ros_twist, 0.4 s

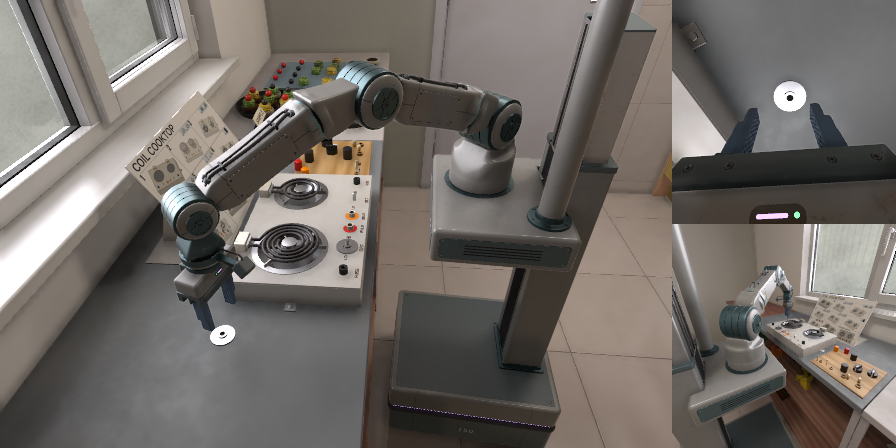R 548 491 64, 1 -1 -100, 23 97 -1, 57. Base. Camera 214 989 668, 17 -78 -60, -98 -18 -4

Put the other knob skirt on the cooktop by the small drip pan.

twist: {linear: {x: 0.005, y: 0.014, z: -0.040}, angular: {x: 0.01, y: 0.04, z: 0.04}}
gripper: {position: 0.057}
cmd_vel: {linear: {x: 0.000, y: 0.000}, angular: {z: 0.000}}
